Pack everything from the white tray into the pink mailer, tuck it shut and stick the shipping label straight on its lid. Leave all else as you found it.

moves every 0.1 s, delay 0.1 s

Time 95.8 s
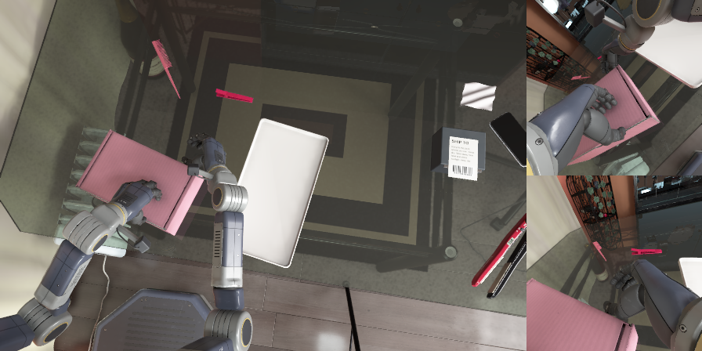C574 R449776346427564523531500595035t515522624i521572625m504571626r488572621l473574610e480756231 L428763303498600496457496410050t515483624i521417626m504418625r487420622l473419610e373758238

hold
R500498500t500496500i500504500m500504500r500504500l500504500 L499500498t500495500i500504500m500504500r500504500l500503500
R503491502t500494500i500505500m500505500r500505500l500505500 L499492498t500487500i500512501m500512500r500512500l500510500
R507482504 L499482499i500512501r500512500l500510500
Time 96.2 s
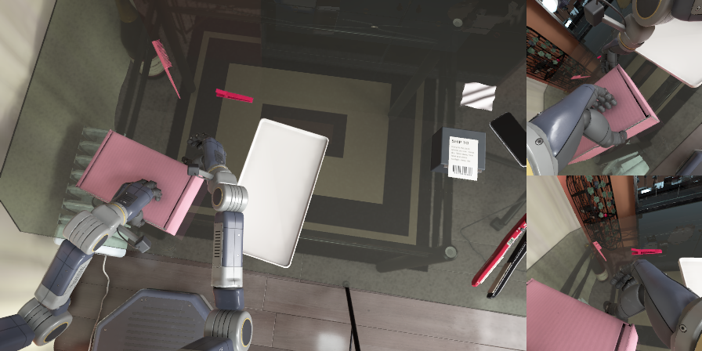C574 R449776346427564523531500595038t515520624i521574625m504573626r487574622l473576610e480755232 L427763303498600495457495410051t515485624i521420625m504419625r487420622l473417610e374757238

R516473504501500499500t500498500 L497471501500501500500t500489500i500511500m500512500r500512500l500509499
R524468500502501497500e515492504 L492467503501503499500t500498499i500502499m500501500r500505500l500507500
R531472488505502494500t500501500 L486474506502505498500t501487497i500507498m500503499r500505500l499507500
R536480477506502491500 L480484508502506497500t500498500i500504500m500504500
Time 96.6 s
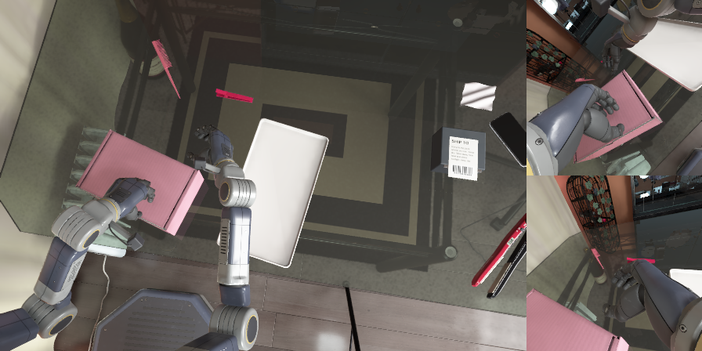C574 R458764347430566526532497595045t515517624i521577625m504576626r487577621l473578610e485753231 L425751304499600497454496411028t515474624i521431625m504431625r487433622l473429609e377754243

R538483473507502490500 L477488510503506496500i500502501m500504501l500503500
R539484472507502490500 L477490511503507496500m500501500
R539486472507502490500 L477490511503508496500t501489497i500505499m500502499
R539487472507502489500 L477490511503507496500t500499500i500501500m500501500
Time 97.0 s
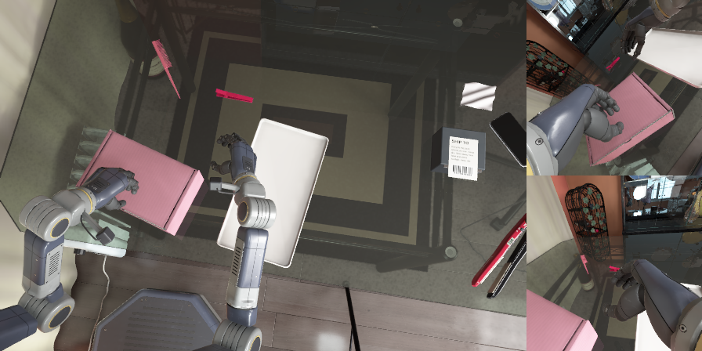C574 R476757335441573536534482592044t515517624i521577625m504576626r487577621l473578610e484757221 L416746309504600500445503417022t515471624i521434625m504434625r487435622l473433609e374754246

R539489471507503489500 L476491511502507496500t500494499i500504499m500503500e496498506
R540492471508503489500 L475490511503508496500t499506502i500498501m500499501
R540495471508503489500e493505481 L475490512503508496500m500500501
R540497471508503489500 L474490512503508496500m500499500
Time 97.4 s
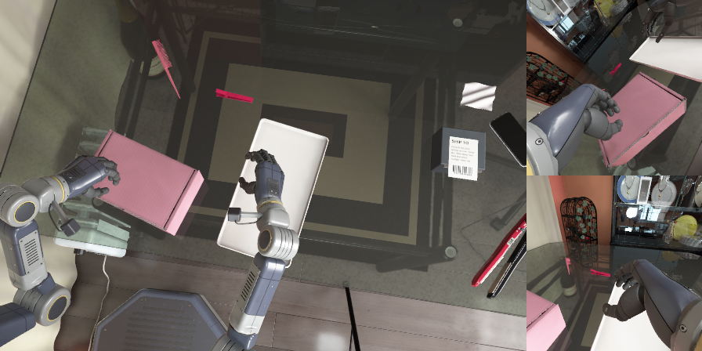C574 R494753323456577547534465588044t515517624i521577625m504576626r487577621l473578610e480760212 L406742315511599504436510424016t515468624i521437625m504436625r487435622l473433609e371753250

R540501471508503488500 L474490512503508495500
R539503471508503488500 L473490513503508495500
R539506471508503488500 L473491513503508495500
R539509471508503488500 L473491513503508496500
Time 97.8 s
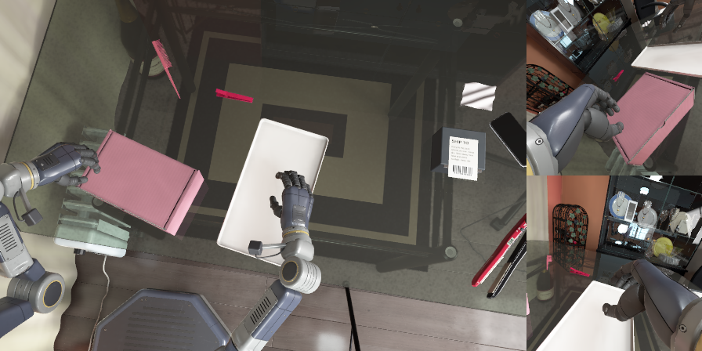C574 R513754311472576558530449581044t515517624i521577625m504576626r487577621l473578610e474762206 L395738321518598506428518433020t515471625i521436626m504435625r487435622l473433609e368751256

R539511471508503488500 L473491513504509496500
R539511472508503488500 L473491513504509495500
R537511473508503488500 L474491512503508495500
R534510475507502489500 L476492511503507496500
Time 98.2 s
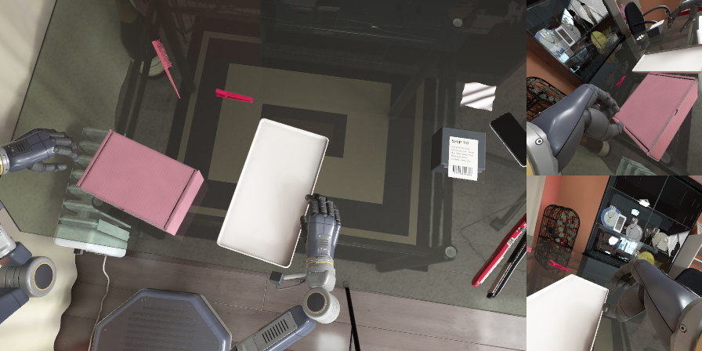C574 R531759298489572569523435572044t515517624i521577625m504576626r487577621l473578610e471762205 L384734327526596509421527444020t515471625i521436626m504435625r487435622l473433609e363747263

R526508481505502491500 L482493509502505497500
R517505487504502494500 L488495505501503498500
R507502494 L494498502
hold
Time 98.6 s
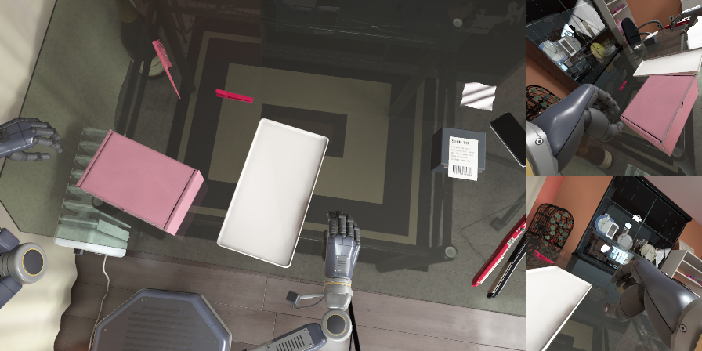C574 R541762291499567574518427566044t515517624i521577625m504576626r487577621l473578610e472762204 L377731331531595509419531451020t515471625i521436626m504435625r487435622l473433609e360744267

hold
hold
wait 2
B504495500
B511486499
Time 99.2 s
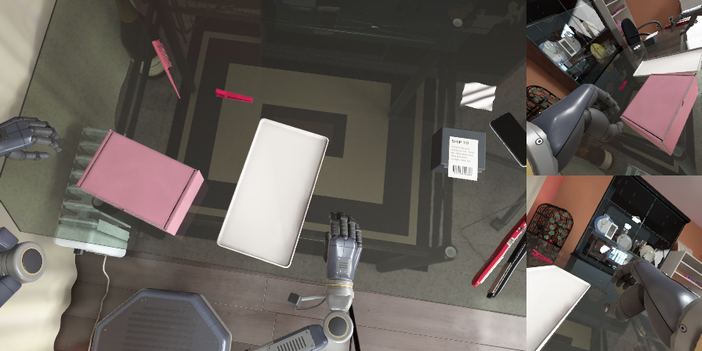C574 R541762291499567574517427566044t515517624i521577625m504576626r487577621l473578610e473762205 L377731331531595509419531451020t515471625i521436626m504435625r487435622l473433609e361744268

B519477498
B526469498
B532462498
B536456497
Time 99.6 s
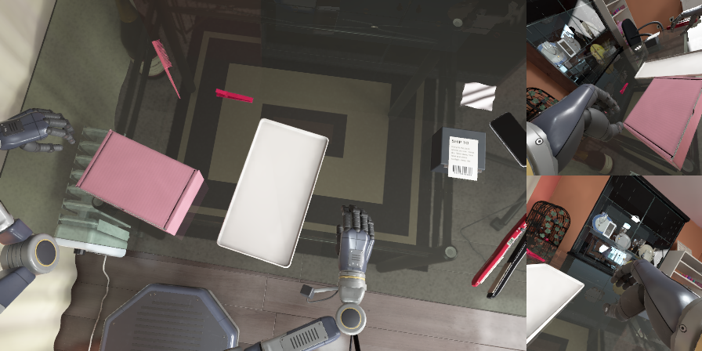C574 R554762299500567574518427566044t515517624i521577625m504576626r487577621l473578610e487762214 L390731339531595509419531451020t515471625i521436626m504435625r487435622l473433609e376744277

B538452497
B539451497
B540452497
B538454497
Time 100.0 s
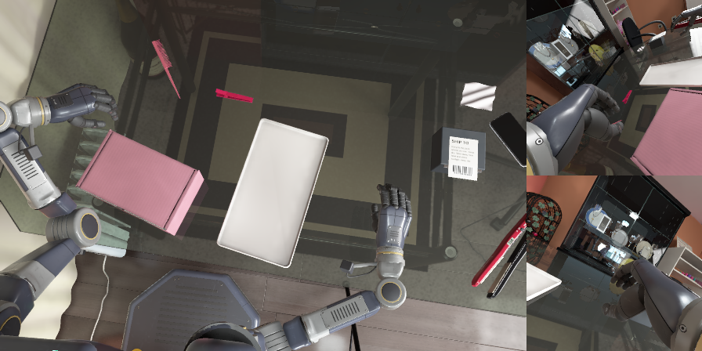C574 R578762312500567574519427566044t515517624i521577625m504576626r487577621l473578610e511762228 L415731354531595509418531452020t515471625i521436626m504435625r487435622l473433609e400744293

B535457497
B530463498
B524471498
B517479499
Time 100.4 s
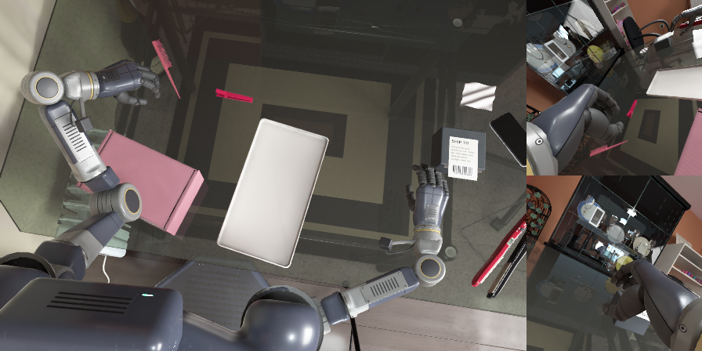C574 R599763324500567574519427566044t515517624i521577625m504576626r487577621l473578610e529762239 L436731367531595508418531452020t515471625i521436626m504435625r487435622l473433609e418744304

B510488499
hold
R498498498
hold
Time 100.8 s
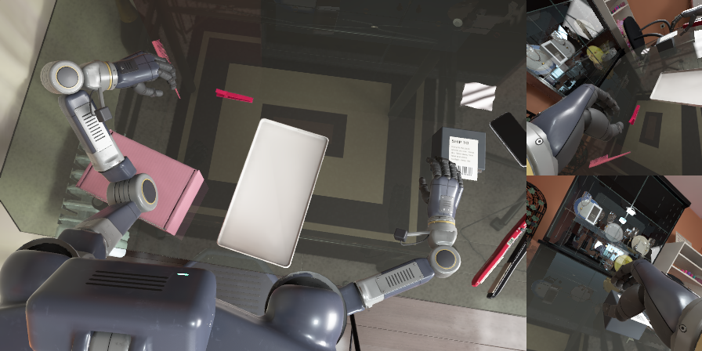C574 R604762326501567574519427566044t515517624i521577625m504576626r487577621l473578610e532762241 L440731370531595508418531453020t515471625i521436626m504435625r487435622l473433609e422744307

hold
hold
hold
hold
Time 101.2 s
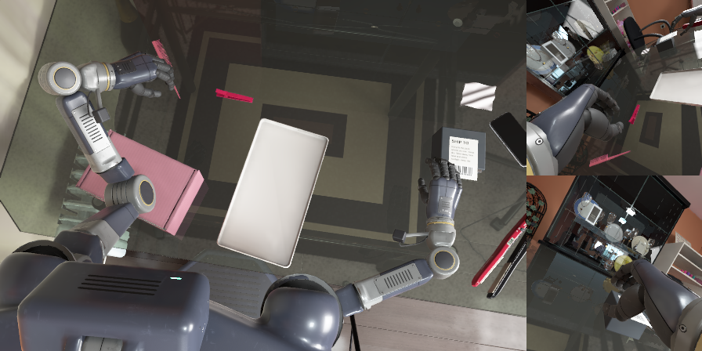C574 R603762326501567574519427566044t515517624i521577625m504576626r487577621l473578610e532762241 L440731370531595508418531453020t515471625i521436626m504435625r487435622l473433609e422744307

hold
R507499493501500498500
R517500487502501497500
R528501480503501495500
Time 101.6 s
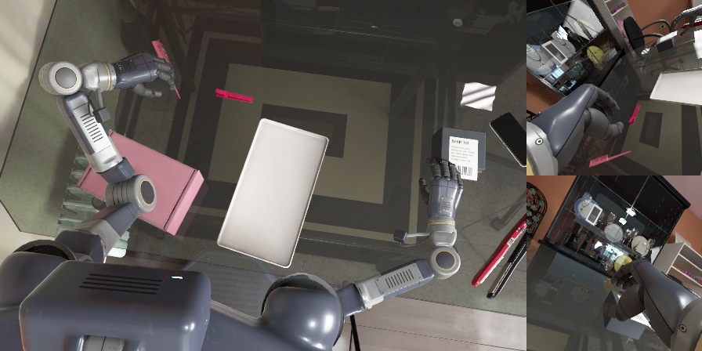C574 R606762324502567575518426565044t515517624i521577625m504576626r487577621l473578610e534761241 L440731370531595508418531453020t515471625i521436626m504435625r487435622l473433609e422744307

R535502475504501494500
R538502473505502493500
R536501475504502493500
R528500480503501495500
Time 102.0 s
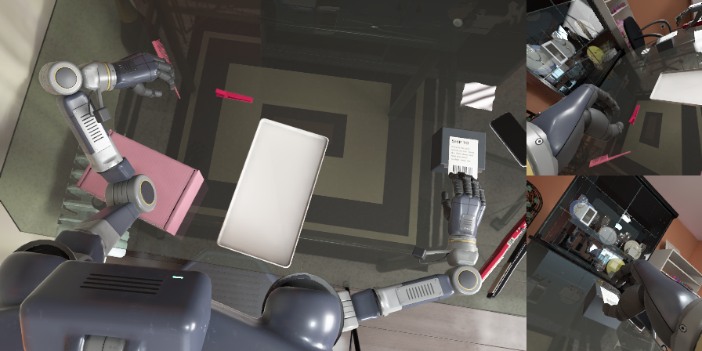C574 R622763314510561579512421560044t515517624i521577625m504576626r487577621l473578610e544758240 L440731370531595508418531453020t515471625i521436626m504435625r487435622l473433609e422744307

R518500487502501497500
R508500493
hold
hold
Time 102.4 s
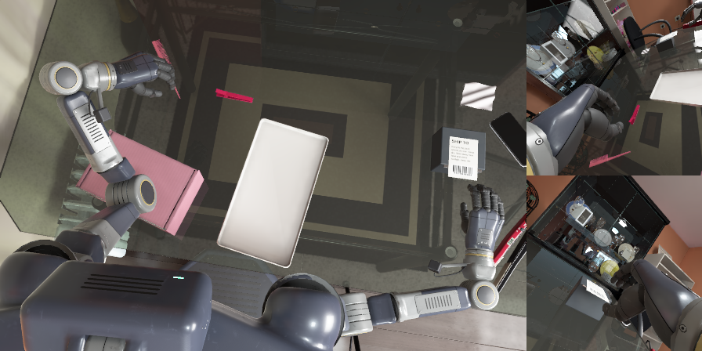C574 R629763309513559580510419558044t515517624i521577625m504576626r487577621l473578610e548756240 L440731370531595508418531453020t515471625i521436626m504435625r487435622l473433609e422744307

hold
R499499500
hold
hold
R499499500
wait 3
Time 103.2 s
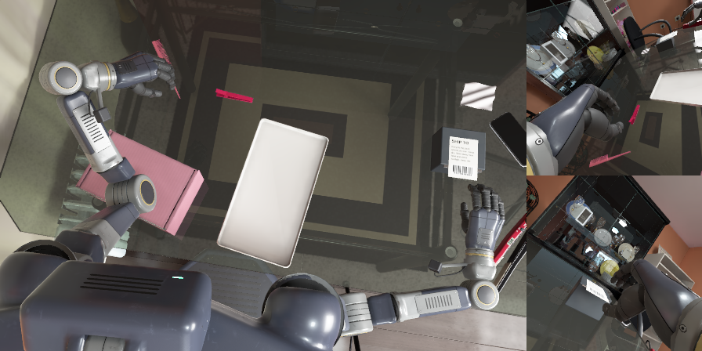C574 R629763310513559580510419558044t515517624i521577625m504576626r487577621l473578610e548756240 L440731370531595508418531453020t515471625i521436626m504435625r487435622l473433609e422744307

R500504505t500505500i500495500m500494500r500495500l500497500
R501511512
R502516517t500505500i500495500m500494500r500495500
R502517519t500504500i500495500m500494500r500495500l500497500
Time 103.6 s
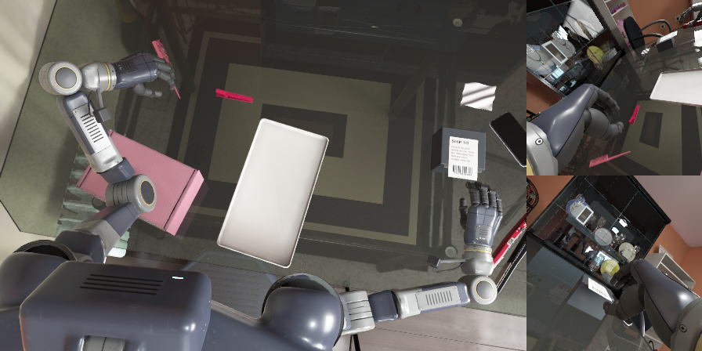C574 R630768314513559580510419558034t515522624i521572625m504570626r488572621l473576610e550755242 L440731370531595508418531453020t515471625i521436626m504435625r487435622l473433609e422744307

R502513517500500499500t500504500i500495500m500494500r500495500
R501507514t500504500i500495500m500494500r500495500l500497500e506496504
R501503513t500505500i500495500m500494500r500495500l500497500e506497503
R501501513t500505500i500495500m500494500r500495500l500496500e505497505
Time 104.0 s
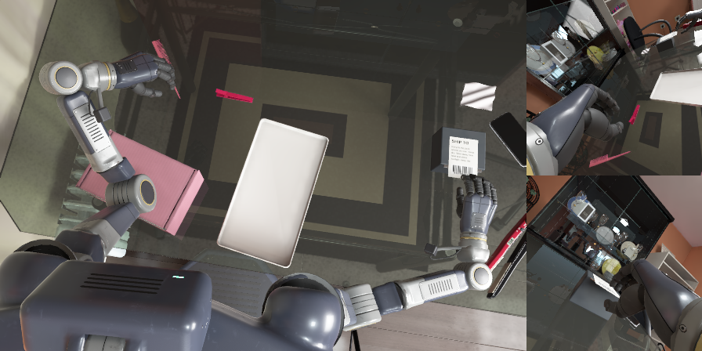C574 R631772322513559580509419558023t515527625i521566625m504563626r488566622l473572610e553754244 L440731370531595508418531453020t515471625i521436626m504435625r487435622l473433609e422744307

R500500513t500505500i500495500m500494500r500495500l500496500
R501500511t500505500i500494500m500494500r500495500l500495500
R500499506t500505500i500494500m500494500r500495500l500495500
Rt499505500i500494500m500497500r500495500l500494500
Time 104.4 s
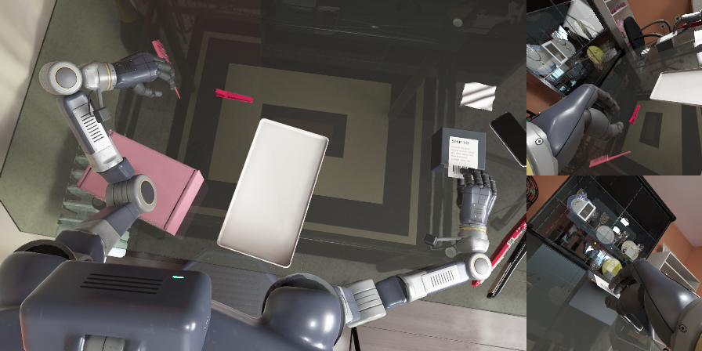C574 R631772326513559580509419558010t516533625i521559626m504556626r488560622l473567610e554753246 L440731370531595508418531453020t515471625i521436626m504435625r487435622l473433609e422744307

R499500499t499505500i500494500m500500499r500495500l500494499
Rt500505500i500494500r500495500l500494499
Rt500505500i500498500r500495500l500494500
Rt500502500i500496499m500499500r500494500l500494500
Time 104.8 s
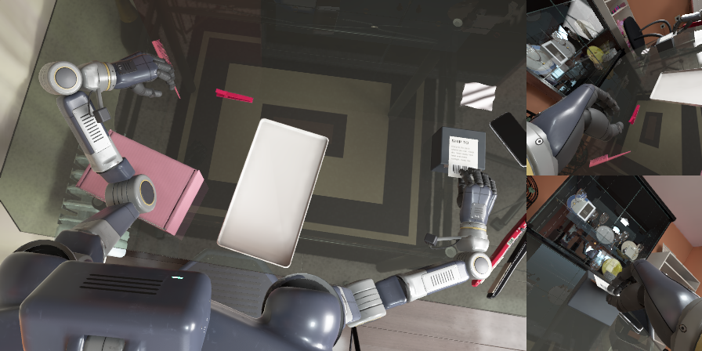C574 R631772326513559580509419558004t515537625i521555627m504556625r487553622l473559609e554753246 L440731370531595508418531453020t515471625i521436626m504435625r487435622l473433609e422744307

Rt500506498i500494498m500498500r500495500l500491500
Rt501510496i499491497m500497499r500498499
R499499499t501513495i499491496m500497498r501497498
R499494499r501496498
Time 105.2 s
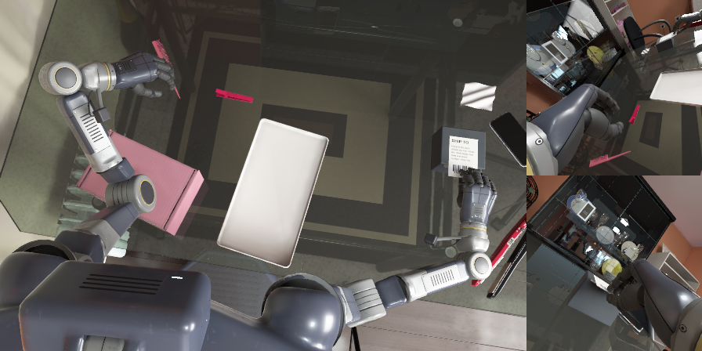C574 R631772326514559580509419558001t515539624i521554626m504555625r487552622l473551609e554753246 L440731370531595508418531453020t515471625i521436626m504435625r487435622l473433609e422744307

R499487498t501510497r501497499
R498481494
R498475490i500493498
R496468487
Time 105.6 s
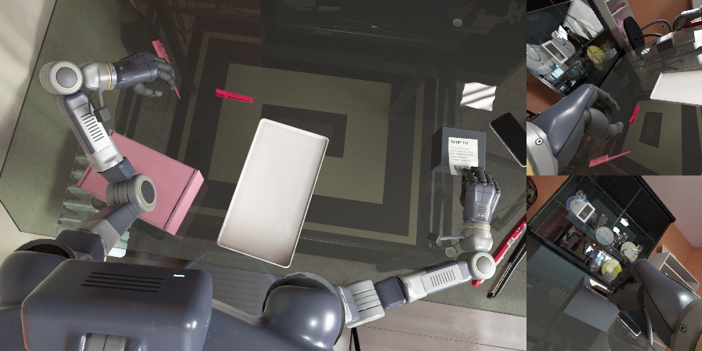C574 R631765325513559580509419558000t515541624i521552625m504554624r488549621l473550609e553754245 L440731370531595508418531453020t515471625i521436626m504435625r487435622l473433609e422744307

R492465489501501500500
R482467500501504500500
R472471512501507500500e471514496
R464477523501510499500e465515498
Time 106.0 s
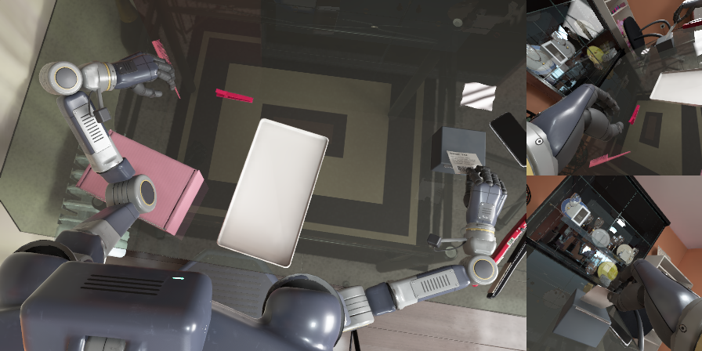C574 R624751325518559579513419557000t515541624i521551625m504554624r488549621l473550609e545758242 L440731370531595508418531453020t515471625i521436626m504435625r487435622l473433609e422744307

R460481529501511499500
R458482532501511499500
R459483531501511499500
R461485528502510500500
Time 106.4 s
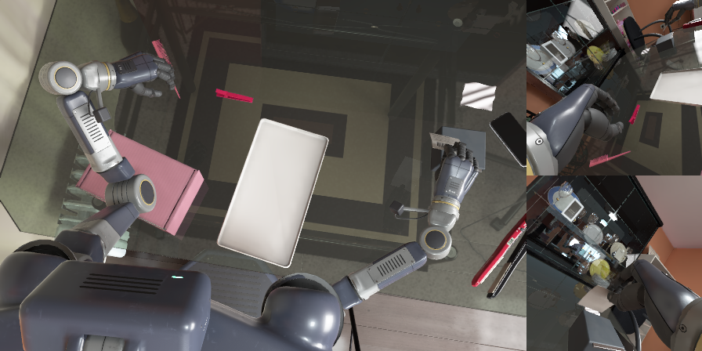C574 R607744338532558575521418554000t515541624i521551625m504554624r488549621l473550609e529763243 L440731370531595508418531453020t515471625i521436626m504435625r487435622l473433609e422744307

R465486525502509500500
R469487522501508499500
R472489518501507499500
R474491515501506499500
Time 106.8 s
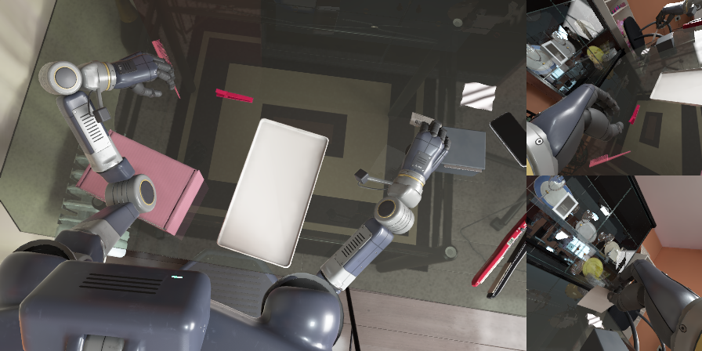C574 R594738349542556572527417549000t515541624i521551625m504554624r488549621l473550609e522764244 L440731370531595508418531453020t515471625i521436626m504435625r487435622l473433609e422744307

R475493514501505500500e489501507
R473493513500505500500e489500507
R470494513500504500500e491500505
R469494512501504499500e492500504
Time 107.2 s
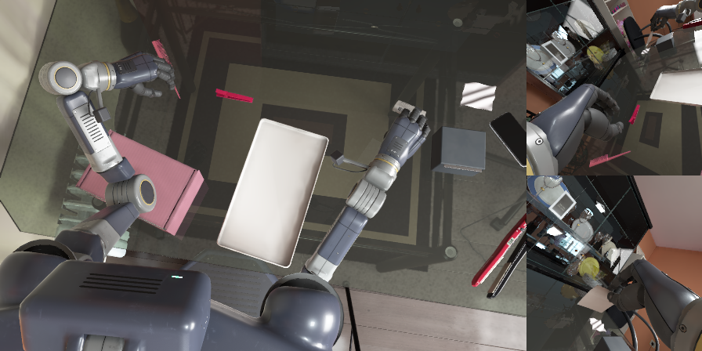C574 R582735355547556569530417546000t515541624i521551625m504554624r488549621l473550609e518764246 L440731370531595508418531453020t515471625i521436626m504435625r487435622l473433609e422744307

R464494512501505499500
R457493512501504500500t502508497
R452494509501503500500
R449496506501503499500
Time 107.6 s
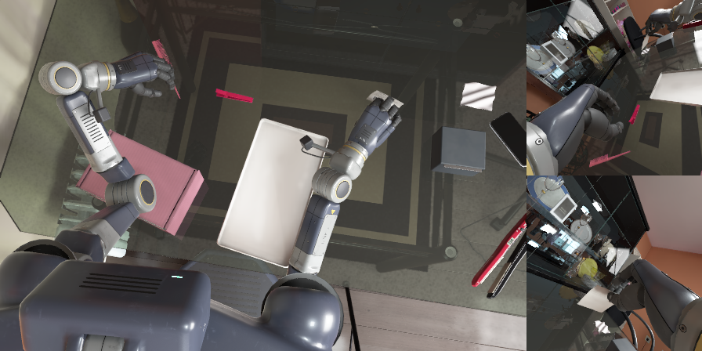C574 R564733360551555567533416544000t515541624i521551625m504554624r488549621l473550609e516764246 L440731370531595508418531453020t515471625i521436626m504435625r487435622l473433609e422744307

R448497502
R447499498501499499500
R448502494501498499500
R449505491501497500500
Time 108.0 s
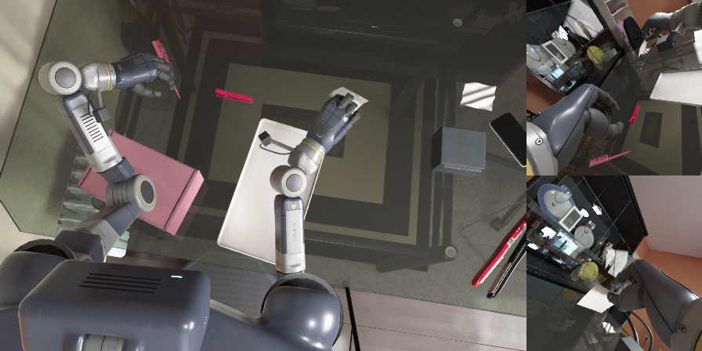C574 R541733360552553567531415542000t515541624i521551625m504554624r488549621l473550609e516764244 L440731370531595508418531453020t515471625i521436626m504435625r487435622l473433609e422744307

R449505489501496500500
R449506488501495500500
R450507487500495500500
R450507487500495499500
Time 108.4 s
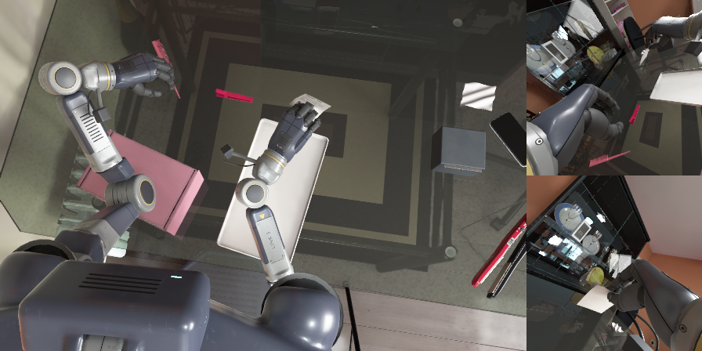C574 R518736356547552571528414543000t515541624i521551625m504554624r488549621l473550609e517764241 L440731370531595508418531453020t515471625i521436626m504435625r487435622l473433609e422744307

R450506487501495499500
R450506487501495500500
R451506488500495500500
R453506489500496500500
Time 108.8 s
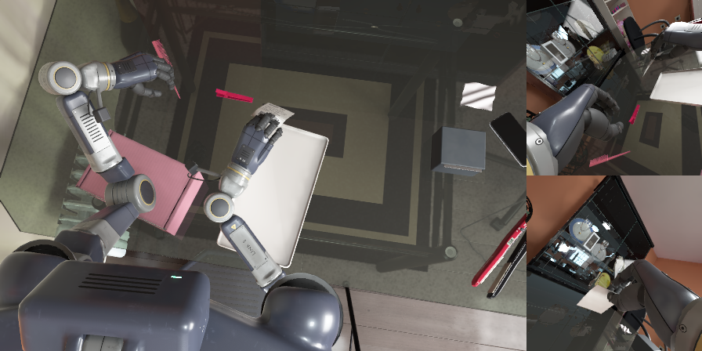C574 R495738351542550575524414544000t515541624i521551625m504554624r488549621l473550609e517764245 L440731370531595508418531453020t515471625i521436626m504435625r487435622l473433609e422744307

R461505490500497500500
R473503492500497500500
R485501495
R494500498
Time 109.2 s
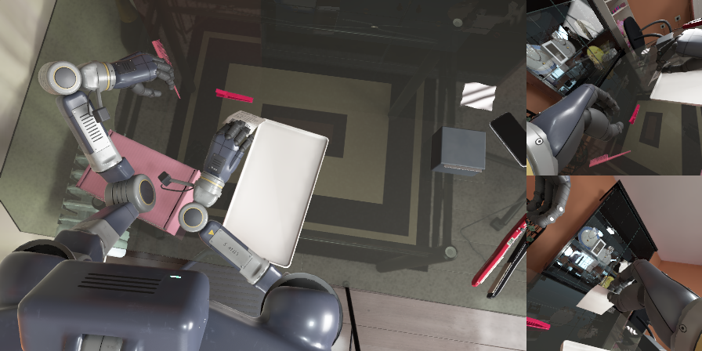C574 R482740348540550577523413545000t515541624i521551625m504554624r488549621l473550609e515764250 L440731370531595508418531453020t515471625i521436626m504435625r487435622l473433609e422744307

R499500499
hold
hold
hold
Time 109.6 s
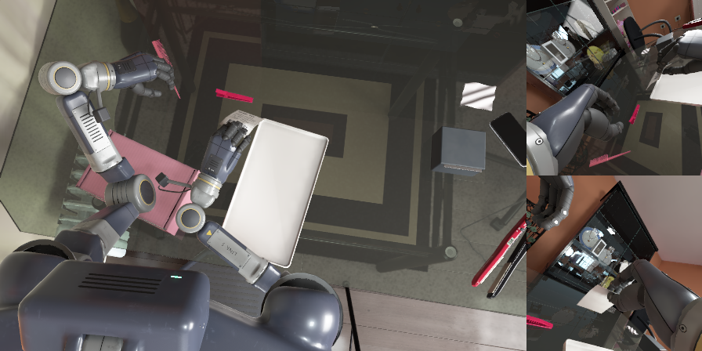C574 R482740348539550577523414545000t515541624i521551625m504554624r488549621l473550609e515764250 L440731370531595508418531453020t515471625i521436626m504435625r487435622l473433609e422744307

hold
R502499499
hold
R501500499
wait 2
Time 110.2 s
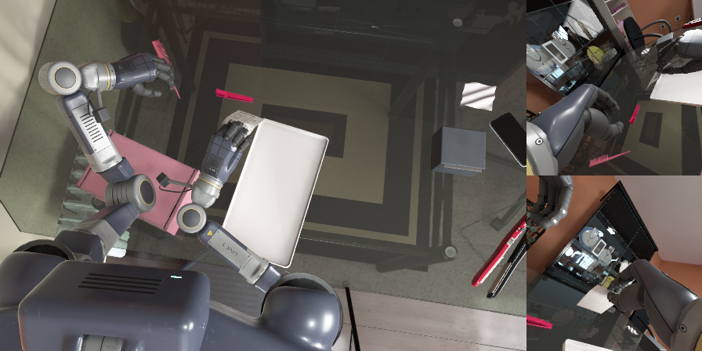C574 R482740348539550577523414545000t515541624i521551625m504554624r488549621l473550609e515764250 L440731370531595508418531453020t515471625i521436626m504435625r487435622l473433609e422744307

hold
B496505500
B488515501
B479525501
R495497496501500499500 B472533502
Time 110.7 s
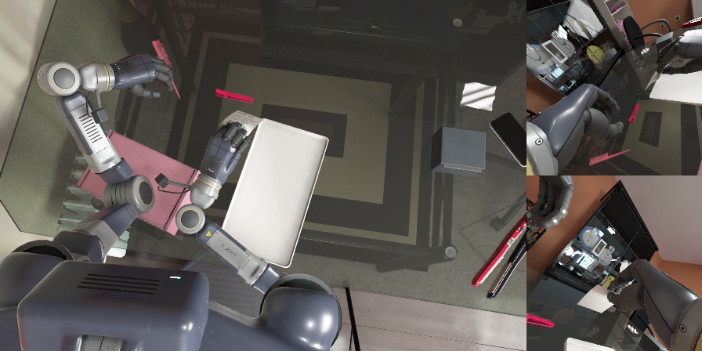C574 R479741345539551577523414545000t515541624i521551625m504554624r488549621l473550609e509764245 L437731368530595508417530452020t515471625i521436626m504435625r487435622l473433609e415744303

B467540503
B463545503
R500500500 B461547502
B462547502
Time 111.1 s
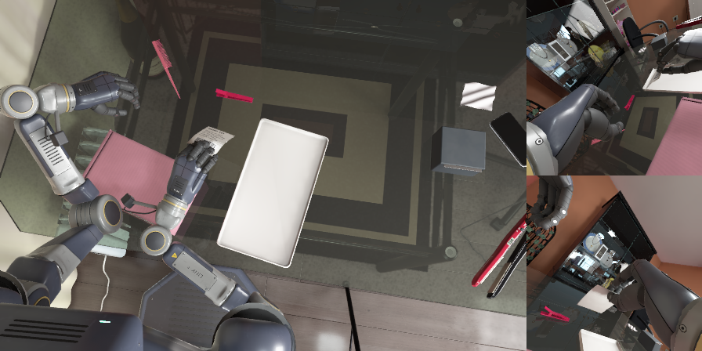C574 R457740332539550578522413545000t515541624i521551625m504554624r488549621l473550609e488764232 L414731354531595509418531452020t515471625i521436626m504435625r487435622l473433609e394744289

Rt503507497i499493497m500498500 B463545503
B466541503
B472535502
B479526501
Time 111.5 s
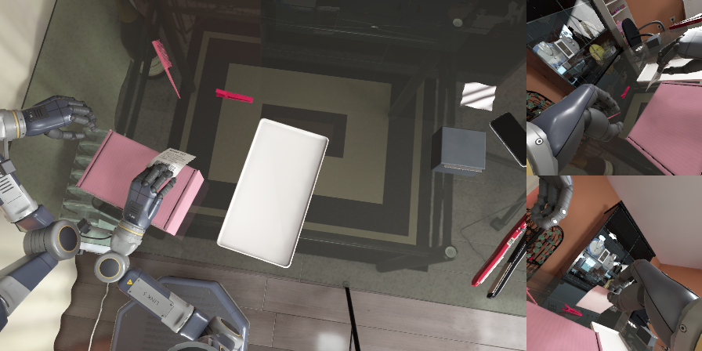C574 R434740318538550578521413545000t515540623i521551625m504554625r488549621l473550609e467764220 L391731340531595509419531451020t515471625i521436626m504435625r487435622l473433609e373744276

R503501501 B486517501
hold
hold
hold
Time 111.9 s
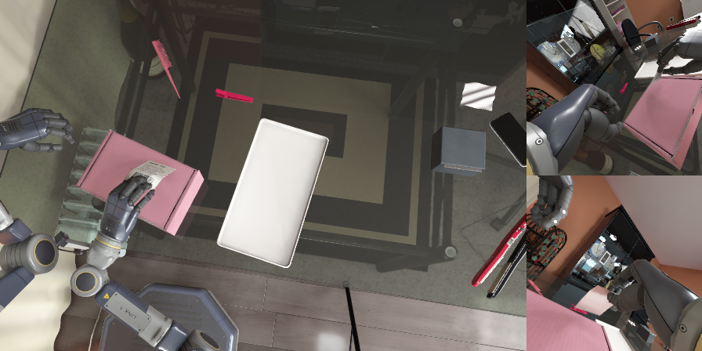C574 R427740314538550578521413545000t515540623i521551625m504554625r488549621l473550609e463764217 L385731336531595509419531451020t515471625i521436626m504435625r487435622l473433609e368744273

hold
hold
hold
hold
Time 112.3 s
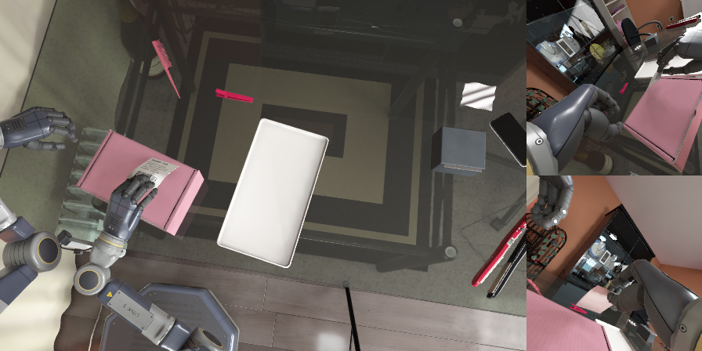C574 R428740315538550578521413545000t515540623i521551625m504554625r488549621l473550609e463764217 L385731336531595509419531451020t515471625i521436626m504435625r487435622l473433609e368744273

Ri499495498m500498499
hold
hold
hold
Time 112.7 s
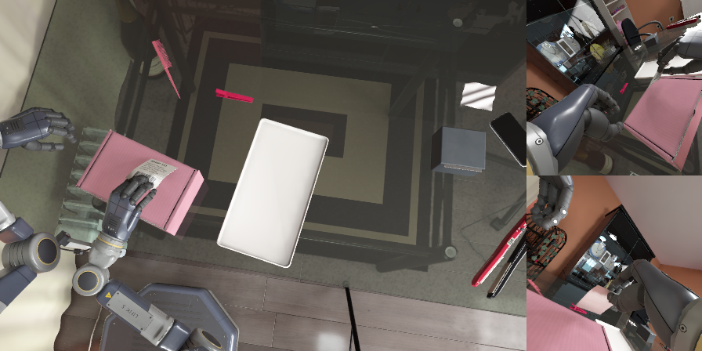C574 R428740315538550578522413545000t515540623i520551625m504554625r488549621l473550609e463764217 L385731337531595509419531451020t515471625i521436626m504435625r487435622l473433609e368744273

L501498499
L503497501502502500500
L506495503504504500500e494499502
L509492504506506500500e489499503
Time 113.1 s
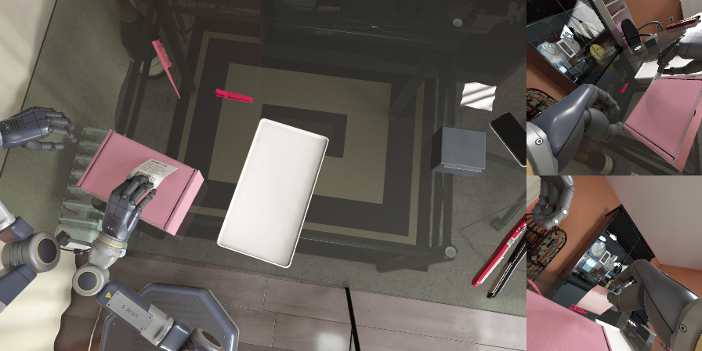C574 R428740315538550578521413545000t515540623i520551625m504554625r488549621l473550609e463764217 L386730337531595510418532453020t515471625i521436626m504435625r487435622l473433609e367744273

L511490505507508500500e486498504
L514489505508509499500e484497504
L517490505509510498500e482497504
L518491505509511498500e480497504
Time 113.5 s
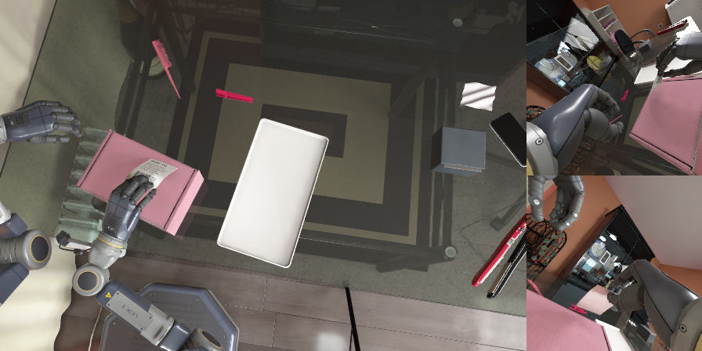C574 R428740315538550578522413545000t515540623i520551625m504554625r488549621l473550609e463764217 L392726340533593516413537468020t515471625i521436626m504435625r487435622l473433609e361743275

L518494504507512498500e477495505
L518497502506512498500e475495504
L516501500504511497500e474495502
L514505500502510496500e473494500
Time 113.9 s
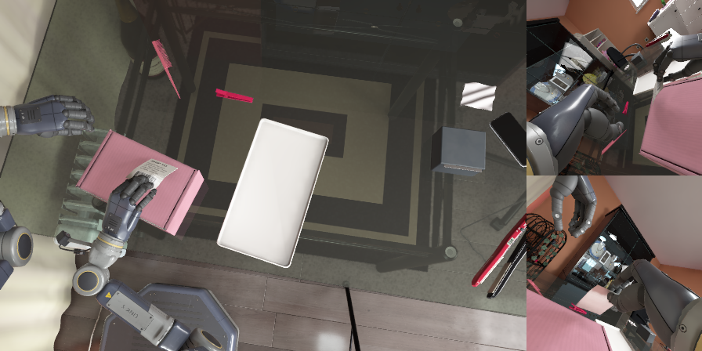C574 R428740315538550578521413545000t515540623i520551625m504554625r488549621l473550609e463764217 L400724342539590519410542488020t515471625i521436626m504435625r487435622l473433609e350740277

Rt502508498i500495498m500498499 L511509500501508496500e473494499
L507512500499506496500e473494498
L503515500497504495500e474494497
L500517501497502496500e476494496
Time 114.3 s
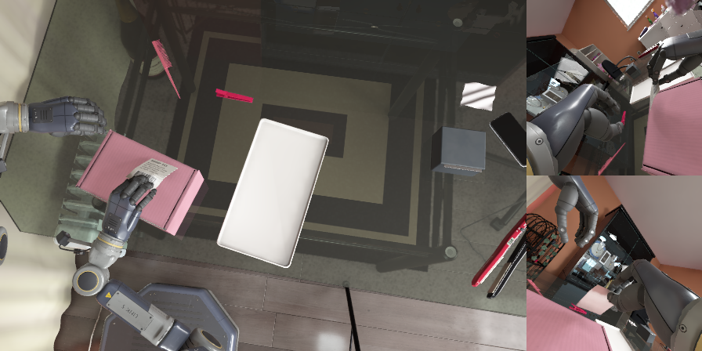C574 R428740315538550578521413545000t515541624i521551625m504554625r488549621l473550609e463764217 L404729342546588514412547498020t515471625i521436626m504435625r487435622l473433609e338737276

L497517501496501496500e478494496
L495516501495500497500e481494496
L494516502496498497500e484494496
L494514502497498498500e487495496
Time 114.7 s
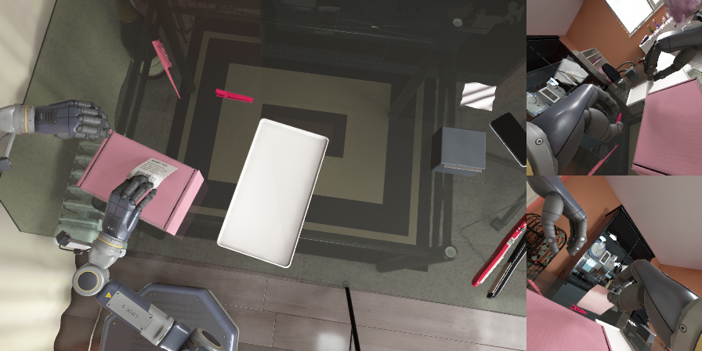C574 R428740315538550578521413545000t515541624i521551625m504554625r488549621l473550609e463764217 L402737343551586508414551495020t515471625i521436626m504435625r487435622l473433609e329735274

L495511501497498499500e490496497
L497507500498499499500e494498499
L499503499499499499500e497499500
L500500499
